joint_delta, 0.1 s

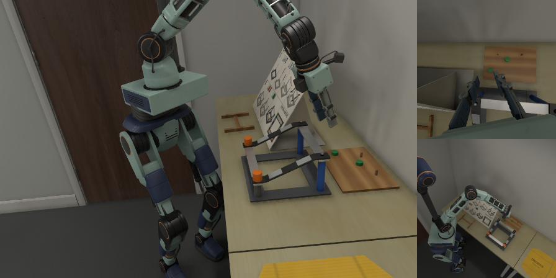R joints -36 45 -35 92 58 52 86, 596 202 145, 13 35 -93, 92 -40 -2, 42. Torso joints 383. Base. Camera 1054 -613 566, -70 55 -46, 66 75 -11

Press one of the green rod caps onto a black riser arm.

R546557553451534498414501 B500500500
